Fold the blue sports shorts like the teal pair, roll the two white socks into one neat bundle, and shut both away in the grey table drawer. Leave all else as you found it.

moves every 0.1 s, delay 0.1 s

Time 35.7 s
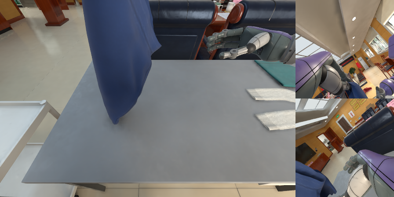C548 R548535336404526495495500600063t515508624i521586625m504586625r488587622e626537245 L482455333576564491436577508000t515460624i522449626m504452625r488453622e432500298 E500549

R482495521500489499500i500495500m500495500r500495500
R479494523500488499500t501504500i500498500m500499500r500497500e481515545
R478494523501487499500t501512500i500494500m500497500
R478495519501487499500t500502500i500498500m500499500r500499500
R478497516501487499500t500497500m500499500
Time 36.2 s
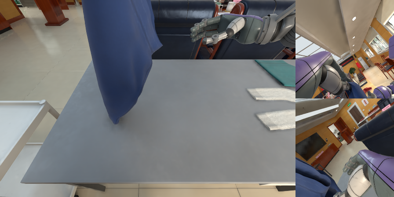C548 R538532346408528474473500596049t515517624i521581625m504582625r488583622e615544269 L482454333576564491436577508000t515460624i522449626m504452625r488453622e432500298 E500549

R478498513501487499500i500502500
R478498511500487499500
R477498509500486499500
R477499506501487499500
R477500503501488499500
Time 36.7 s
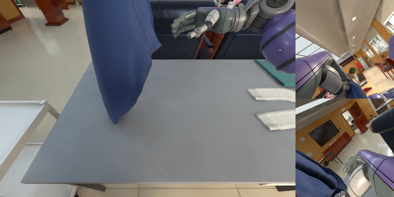C548 R526531351418530451449500586056t515511624i521582625m504582625r488583622e600544286 L482454333576564491436577508000t515460624i522449626m504452625r488453622e432500298 E500549

R476501500500490499500 L500499499
R476504495500495499500
R476507489
R478509483
R481510481e508507492
